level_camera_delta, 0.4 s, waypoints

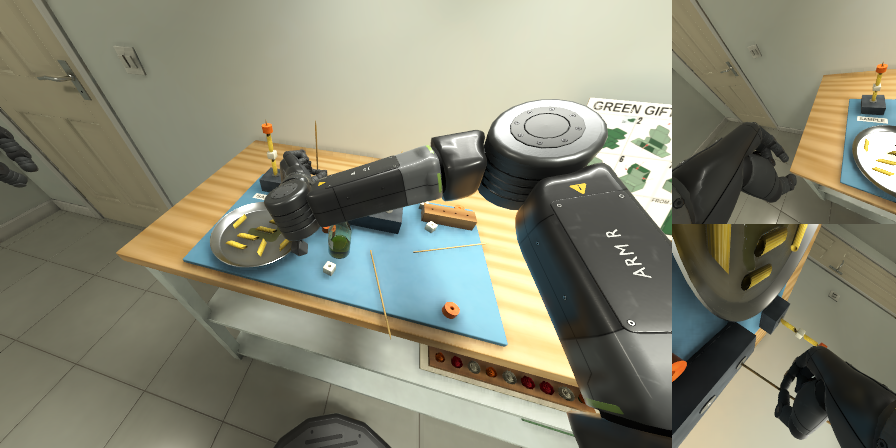R -36 280 471, 56 16 81, -83 9 55, 0, tips 17 38 107, 19 51 108, 7 44 64, -10 42 57, -22 42 52. L -402 159 253, 23 97 12, 47 0 -88, 9, tips 14 -30 125, 15 -64 125, 6 -44 74, -9 -41 65, -21 -39 59. Base. Head -8 35. Camera 408, 2 70 72, 100 -2 0

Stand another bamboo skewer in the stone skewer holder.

R500503500500500499500t501503499i501496498m500500501r500500500l501499501 L508506504500501500499t501499500i500501500m500500500r500500499l500500500 B500500500
